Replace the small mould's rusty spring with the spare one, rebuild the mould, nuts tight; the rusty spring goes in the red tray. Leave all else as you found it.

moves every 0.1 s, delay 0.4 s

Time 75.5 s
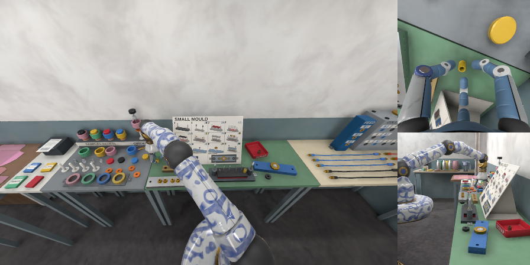C540 R429664387500600500512500599037t500474647i523513647m477514647e479583325

hold
Rt500505500i497499501m502498501
Ri497498500
Rt500504500i496498500m503498500
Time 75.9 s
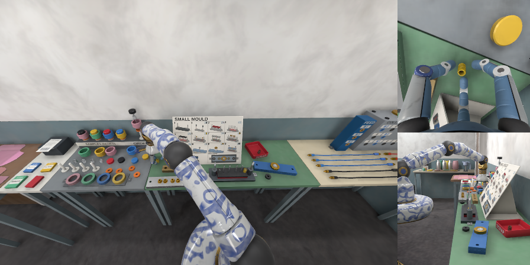C540 R429667387500600500512500599037t500474647i523513647m477514647e479584325

Ri496497499m504498499
Ri496497499m505498499
Ri495497499m504498499
Ri495498499m504498499
Ri495498499m504498499
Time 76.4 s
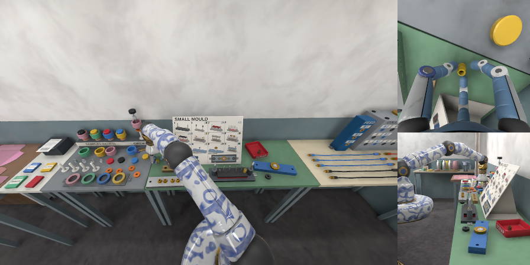C540 R429666387500600500512500599029t500479647i519511647m479512647e479584325

Ri495497498m504498499
Ri496497498m504498499
Ri496497498m504497499
Ri496498499m504497499
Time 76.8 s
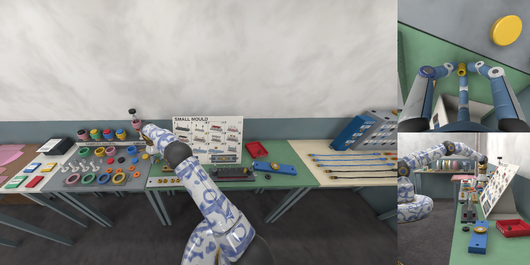C540 R429666387500600500512500599021t500479647i514508646m484509646e479584325

Ri496498499m504497499
Ri496498498m504497498
R500497500t500501499i495498498m505498498
R501491500t500502499i496498498
